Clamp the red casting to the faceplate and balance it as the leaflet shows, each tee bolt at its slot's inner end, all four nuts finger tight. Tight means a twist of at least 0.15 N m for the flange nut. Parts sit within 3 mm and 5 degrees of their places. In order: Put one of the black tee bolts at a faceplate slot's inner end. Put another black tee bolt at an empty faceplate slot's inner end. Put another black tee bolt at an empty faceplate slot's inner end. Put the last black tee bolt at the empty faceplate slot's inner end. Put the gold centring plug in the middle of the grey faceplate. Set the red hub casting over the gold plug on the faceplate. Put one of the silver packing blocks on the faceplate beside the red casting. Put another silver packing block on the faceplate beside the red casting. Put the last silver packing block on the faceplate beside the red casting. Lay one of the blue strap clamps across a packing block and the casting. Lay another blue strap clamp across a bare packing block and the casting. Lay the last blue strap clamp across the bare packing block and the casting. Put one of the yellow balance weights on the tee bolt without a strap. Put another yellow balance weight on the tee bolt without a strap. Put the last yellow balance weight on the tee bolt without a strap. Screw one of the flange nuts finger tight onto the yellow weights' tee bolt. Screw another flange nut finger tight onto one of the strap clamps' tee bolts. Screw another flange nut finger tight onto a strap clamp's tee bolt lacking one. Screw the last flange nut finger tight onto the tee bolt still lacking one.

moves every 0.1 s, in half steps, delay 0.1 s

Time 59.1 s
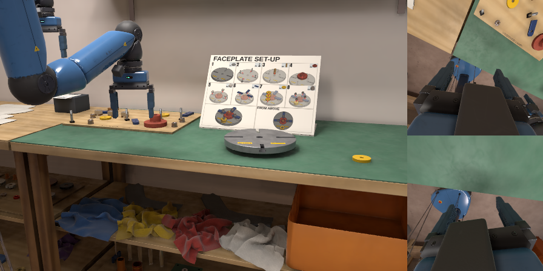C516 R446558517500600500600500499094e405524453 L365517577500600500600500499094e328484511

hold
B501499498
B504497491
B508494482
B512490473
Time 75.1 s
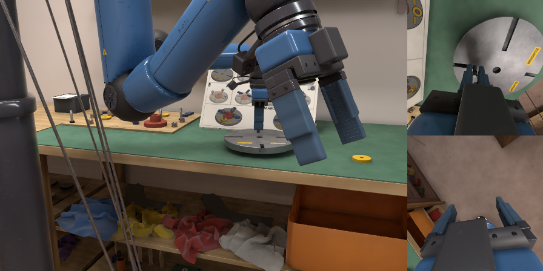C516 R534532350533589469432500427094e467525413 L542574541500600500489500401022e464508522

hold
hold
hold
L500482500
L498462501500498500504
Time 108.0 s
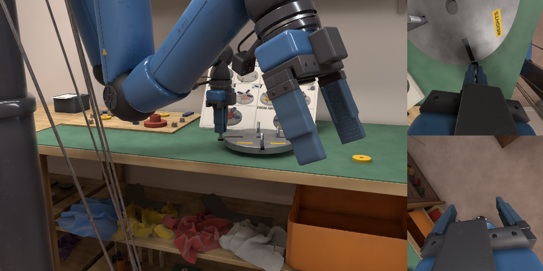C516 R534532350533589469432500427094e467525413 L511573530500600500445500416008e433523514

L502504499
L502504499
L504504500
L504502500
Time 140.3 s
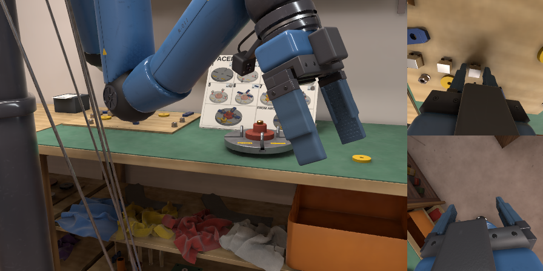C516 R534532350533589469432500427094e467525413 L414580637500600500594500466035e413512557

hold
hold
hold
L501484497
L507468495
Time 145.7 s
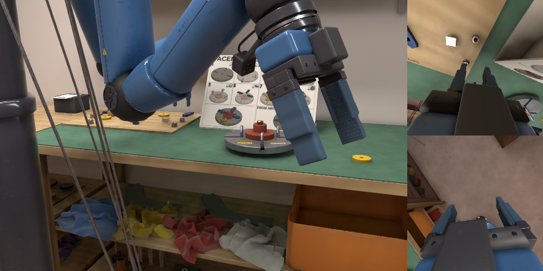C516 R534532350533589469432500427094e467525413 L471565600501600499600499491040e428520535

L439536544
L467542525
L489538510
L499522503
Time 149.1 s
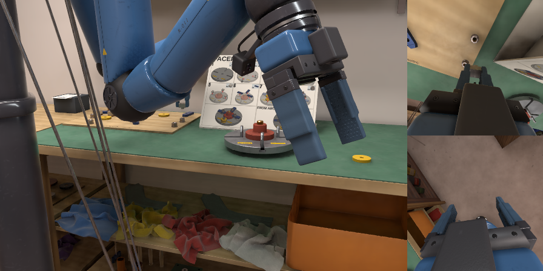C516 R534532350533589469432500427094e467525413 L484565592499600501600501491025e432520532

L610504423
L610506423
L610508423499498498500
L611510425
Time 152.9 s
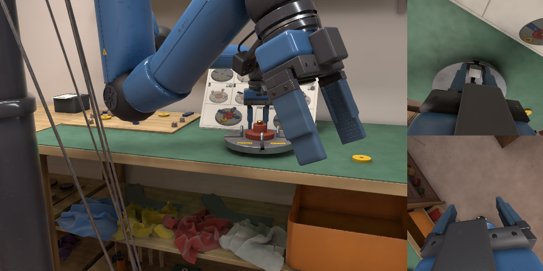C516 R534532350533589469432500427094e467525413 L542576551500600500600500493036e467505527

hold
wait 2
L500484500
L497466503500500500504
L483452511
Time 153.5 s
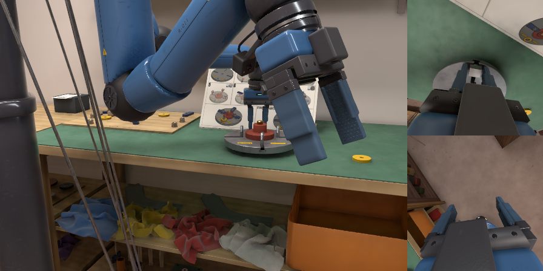C516 R534532350533589469432500427094e467525413 L543574551500600500600500493036e466505527

L465450521503500501500
L446468533503502501500
L432488540503504501500
L420498549504504500500
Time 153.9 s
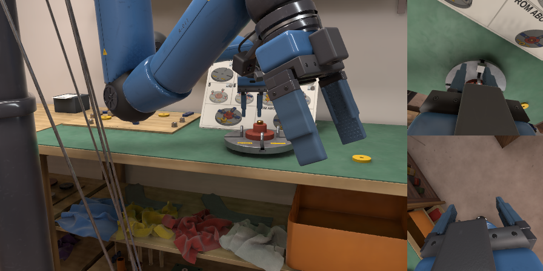C516 R534532349533589469432500427094e467525413 L533565557500600502600500492040e457512527

L411500554504504500500
L399500561504504500500
L392500565504506500500
L388500567504506500500
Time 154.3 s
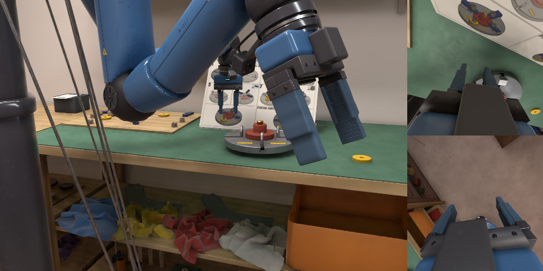C516 R534532350533589469432500427094e467525413 L513565569501600505599500488040e441519527

L387502569506504500500
L387502569506504500500
L388502567504506500500
L388502567505506502500
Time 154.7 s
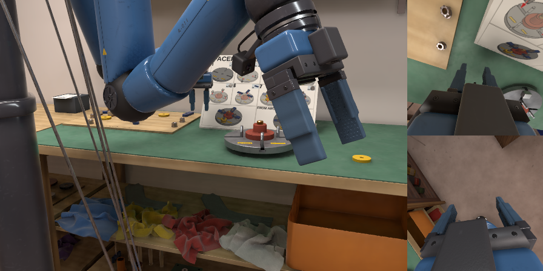C516 R534532350533589469432500427094e467525413 L488565584502600509599499484040e428522525

L389504569507504502500
L389504569506504500500
L390504571506506500500
L389506569506506500500
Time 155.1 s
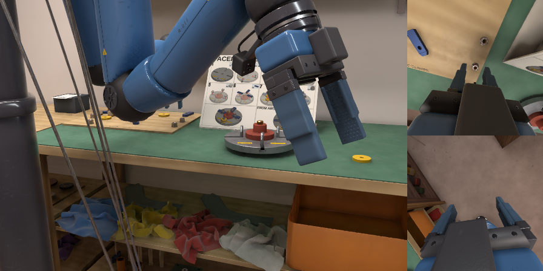C516 R534532350533589469432500427094e467525413 L463566599503599512598499480040e421524525

L389508569506506500500
L389508569506504500500
L390508571506504500500
L390508571506506500500
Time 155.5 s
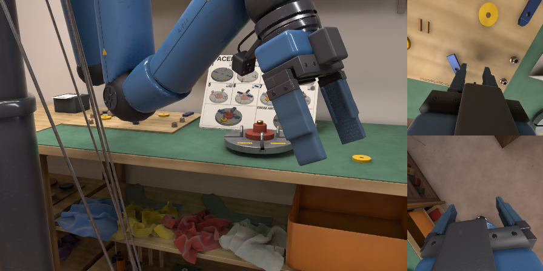C516 R534532350533589469432500427094e467525413 L439568614505599516597499476040e416523529

L388508571506506500500
L388508571504504500500
L388510571504504500500
L390510571506504500500
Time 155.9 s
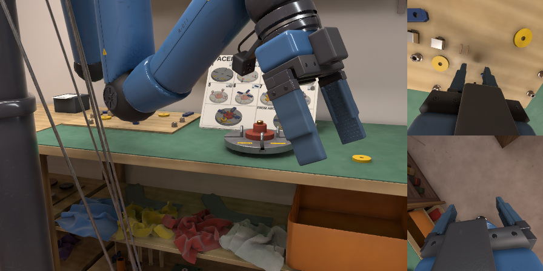C516 R534532350533589469432500427094e467525413 L414570629506598519596499472040e411520540

L393508567506504500500
L403508561506504500500
L419506551504504500500
L436504541504504500500
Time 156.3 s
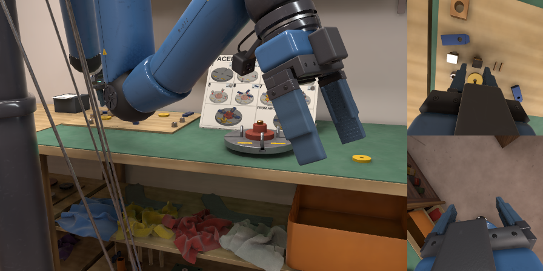C516 R534532350533589469432500427094e467525413 L392572643508597523595499469040e403514553

L452502531
L472502517
hold
hold
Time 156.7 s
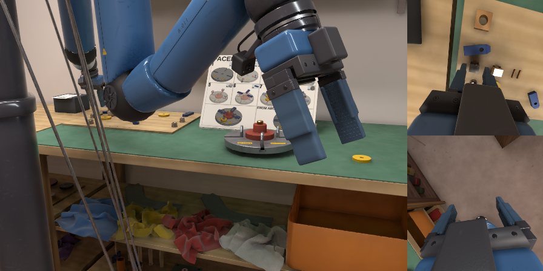C516 R534532350533589469432500427094e467525413 L383573648509597524595500467040e399511557

hold
hold
L501506502
L501514502500502500500
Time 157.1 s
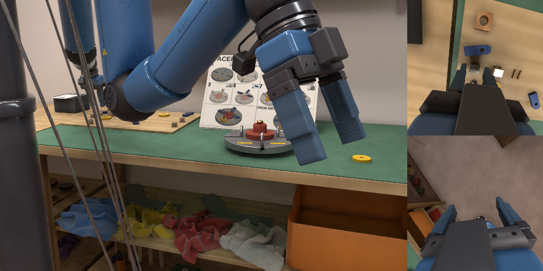C516 R534532350533589469432500427094e467525413 L383573648508597524595500467040e399511557

L500522500
L500528500
L502524499
L502516499
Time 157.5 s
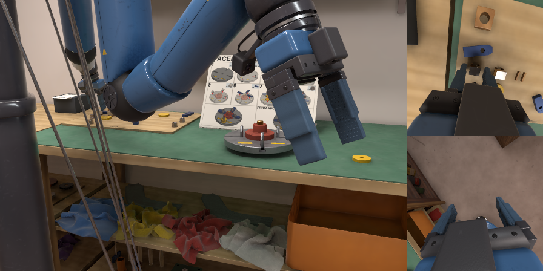C516 R534532350533589469432500427094e467525413 L383578648509597524594500467040e399510558

hold
hold
L498500501500500500460
hold
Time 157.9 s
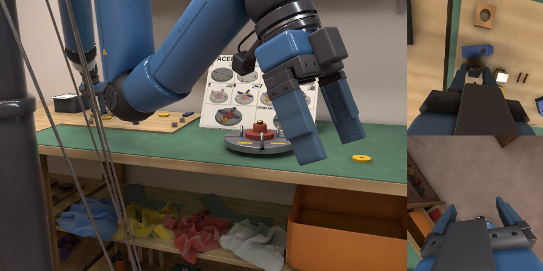C516 R534532350533589469432500427094e467525413 L383579648508597524594500467040e399510558

hold
L500498500
hold
hold
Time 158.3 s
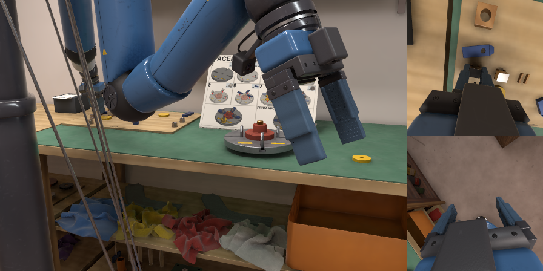C516 R534532350533589469432500427094e467525413 L383580649509597524594500467025e399510558

hold
hold
L500482500
L504462499
L514444491500504500500
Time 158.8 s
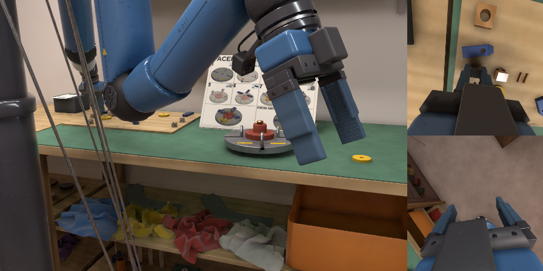C516 R534532350533589469432500427094e467525413 L383577649508597524594500467025e399511557

L528436479500508500500
L551454466500510500500
L570478453500514500500
L582488446499516498500
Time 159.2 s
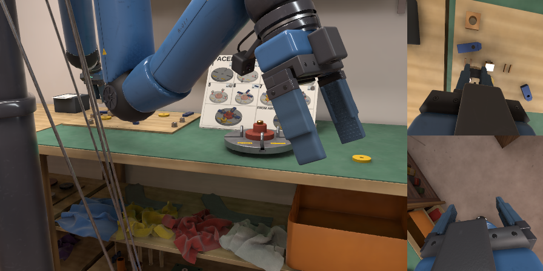C516 R534532350533589469432500427094e467525413 L392566643510597524592501461025e404516549

L589490442499518498500
L599490434498520501500
L610490428498522501500
L613490426499524498500
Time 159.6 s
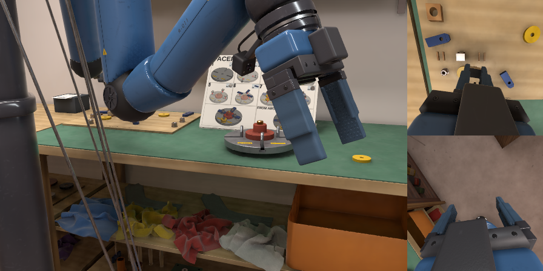C516 R534532350533589469432500427094e467525413 L412563629512597522586501448025e411521536

L615488424499524498500
L615488424499524498500
L615490424499524498500
L617492423499524498500
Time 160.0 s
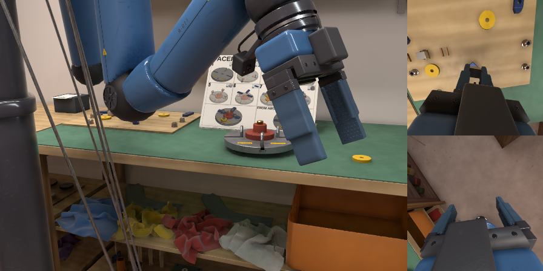C516 R534532350533589469432500427094e467525413 L438561612516597520575501434025e415524523

L617492423497526499500
L615490424497526499500
L615490424499524498500
L615494424499524498500
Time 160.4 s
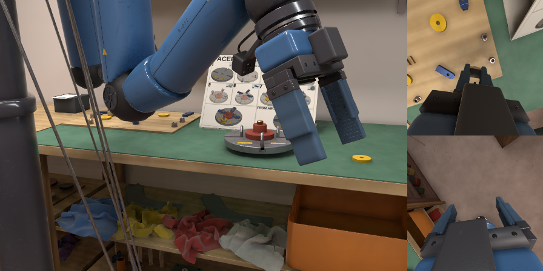C516 R534532350533589469432500427094e467525413 L463558595519597516561501421025e417525517

L617494423499524498500
L617492423497524499500
L617494423497524499500
L617494423499524498500
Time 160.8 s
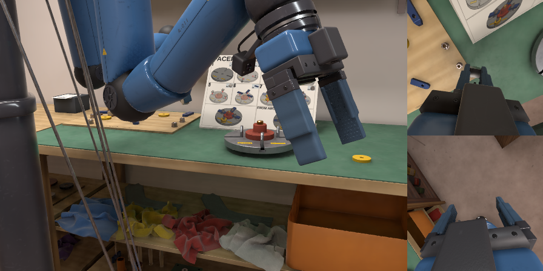C516 R534532350533589469432500427094e467525413 L488557578522597512546501411025e422524518

L615494424499524498500
L615496424497524499500
L617496423497524499500
L617496423499524498500
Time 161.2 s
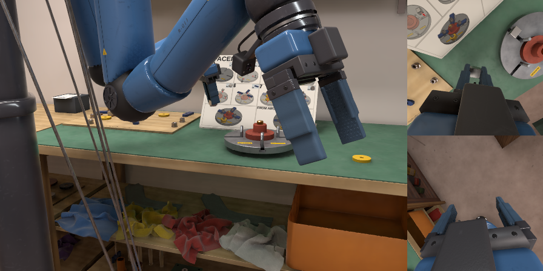C516 R534532350533589469432500427094e467525413 L513556561524597508530500404025e434522520

L618496422499524498500
L617496423499524498500
L617496423499524498500
L611496425500524500500
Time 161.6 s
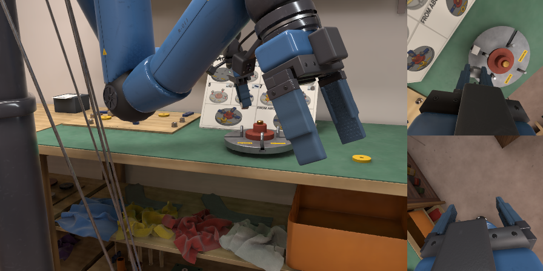C516 R534532350533589469432500427094e467525413 L538556544525597503512500401025e451516520

L606496429500522500500
L594504436499518498500
L579516448499516498500
L550544467499510498500
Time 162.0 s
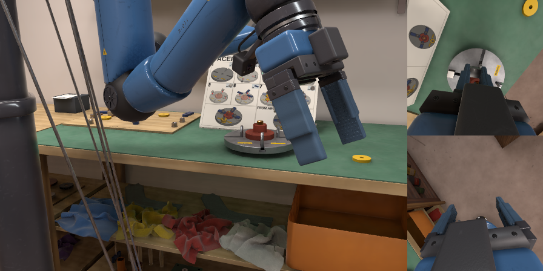C516 R534532350533589469432500427094e467525413 L560556529525597500497501400025e468506518

L522566485499504498500
L507562495499502498500
L502542499
L500522500
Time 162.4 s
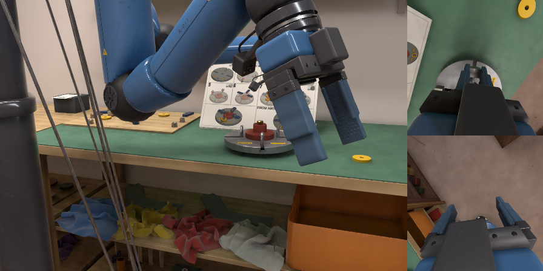C516 R534532350533589469432500427094e467525413 L565569526525597498493500400025e471503517

L500510500
hold
hold
hold
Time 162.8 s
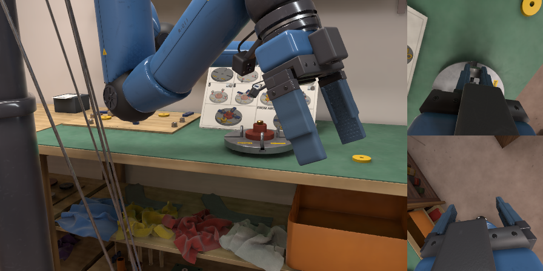C516 R534532350533589469432500427094e467525413 L565571526525597498493500400025e471503517

L499504503
L499508503
L499510503
L499510503
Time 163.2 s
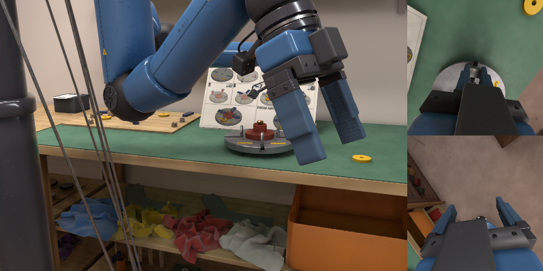C516 R534532350533589469432500427094e467525413 L565572527525597498493500400025e471503517

L501508502
L500506500
L499504498
L499502496
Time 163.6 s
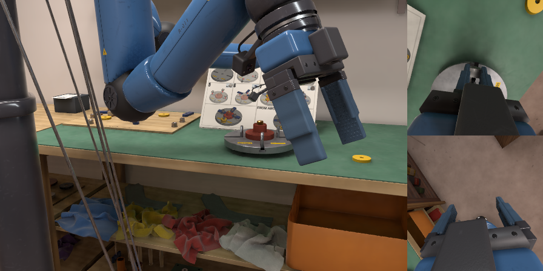C516 R534532350533589469432500427094e467525413 L565574527526597499493500400025e472503517

L499502496
L499502496
L501502497
L501502502
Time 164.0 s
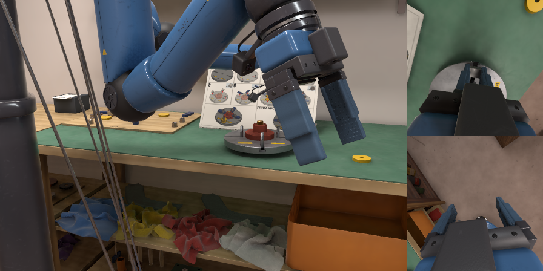C516 R534532350533589469432500427094e467525413 L565574526525597499493500400025e472503517

L501502502
L499502503
hold
hold
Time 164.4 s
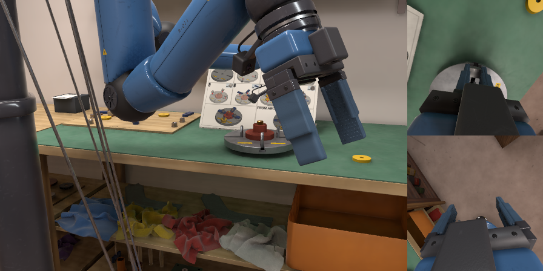C516 R534532350533589469432500427094e467525413 L565575526525597498493500400025e472503517

L500500500
hold
L500500500500502500515
L500500500500502500511
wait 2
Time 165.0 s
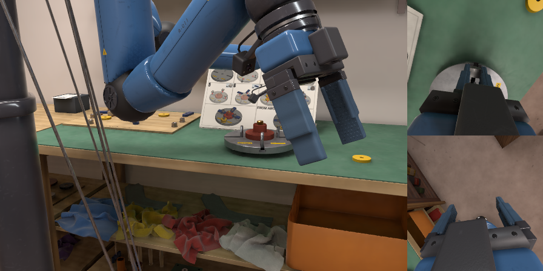C516 R534532350533589469432500427094e467525413 L565575526525597498492500400027e472502517

hold
hold
hold
hold
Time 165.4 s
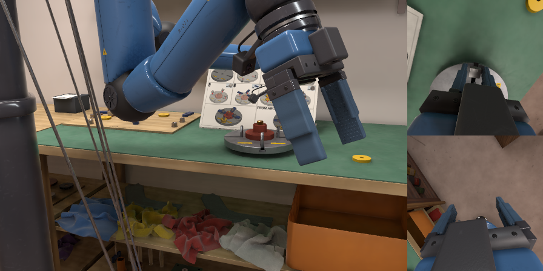C516 R534532350533589469432500427094e467525413 L565575526525597498492500400036e472502517

L500482500
L500462500
L500436500
L496418501500498500504
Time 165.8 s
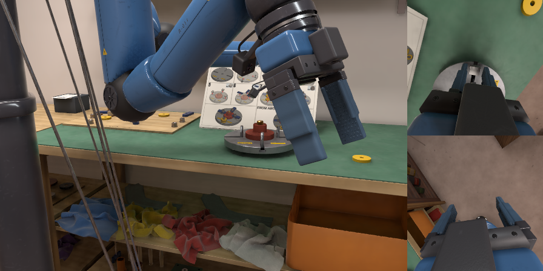C516 R534532350533589469432500427094e467525413 L565567526526597498492500400036e471504517

L479426512498496501500
L463446526499492503500
L448472538500488504500
L434494548500484504500
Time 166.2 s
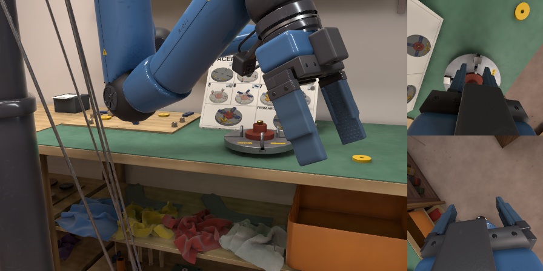C516 R534532349533589469432500427094e467525413 L558555531525597499498500400040e465508519

L424506554500482504500
L417508558501482504500
L405508567500480504500
L395508573500476504500
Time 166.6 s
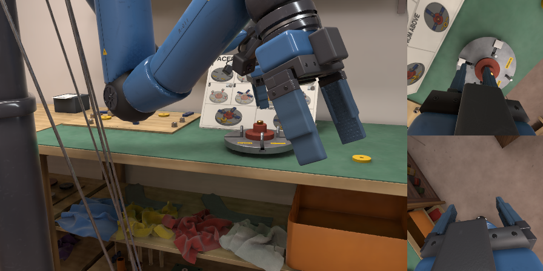C516 R534532350533589469432500427094e467525413 L539556545522598502512500401040e451516521

L392508576500474506500
L392508576498476507500
L392510576498476507500
L392510576500474506500
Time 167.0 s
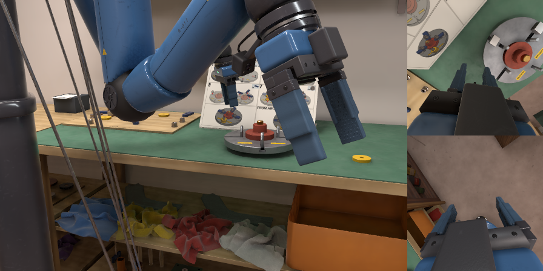C516 R534532350533589469432500427094e467525413 L515558561517598505531500405040e437521522

L390510577500474504500
L389512575498476505500
L391512574498476505500
L392512576498474505500
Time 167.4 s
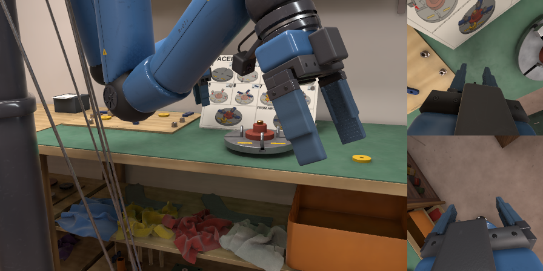C516 R534532350533589469432500427094e467525413 L491560578513599506548499413040e426523522

L392512576498476507500
L390514577498476507500
L392514576498474505500
L392514576498474505500
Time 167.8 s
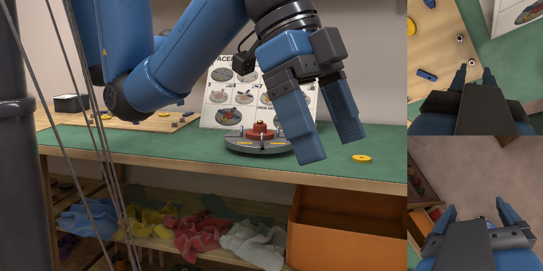C516 R534532350533589469432500427094e467525413 L467563595509599506564499423040e422523525

L392516576498476505500
L390516577498476505500
L392514578498476505500
L392516576498476505500
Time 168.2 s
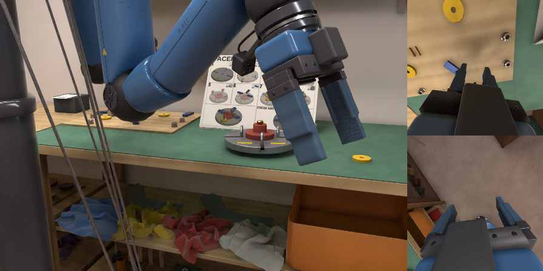C516 R534532350533589469432500427094e467525413 L443566611505600505577499437040e419522533

L392518576497474503500
L392518576497474503500
L392516576497476503500
L395516573497476503500
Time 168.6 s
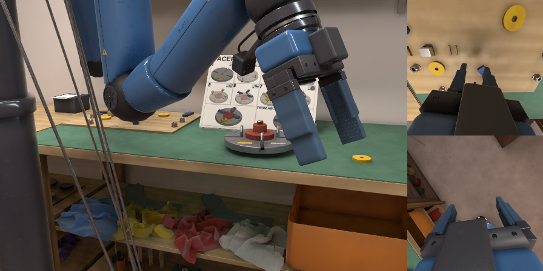C516 R534532350533589469432500427094e467525413 L419570628502600502588499452040e414517547

L406514564497480503500
L422512554499482503500
L437508544499486503500
L451506535499490503500
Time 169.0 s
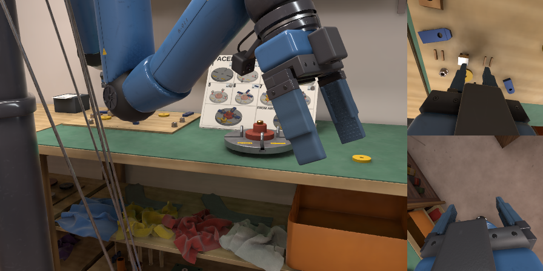C516 R534532350533589469432500427094e467525413 L402573640501600500594499465040e408510560

L473502520501494502500
hold
hold
hold
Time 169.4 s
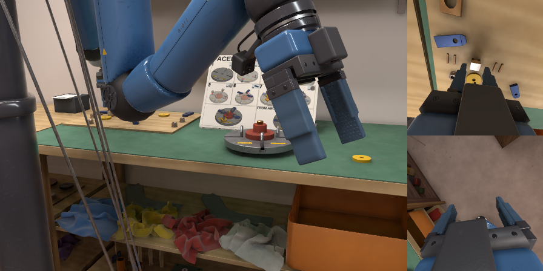C516 R534532350533589469432500427094e467525413 L398573642500600500595500468040e407508563

hold
hold
L500506500
L500514500
L500522500500502500500
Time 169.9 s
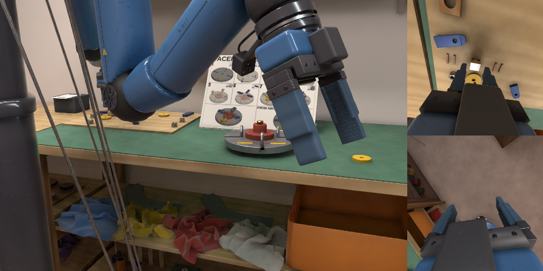C516 R534532350533589469432500427094e467525413 L398574642500600500595500467040e407508563

L500528500
L500526500
L500518500
hold
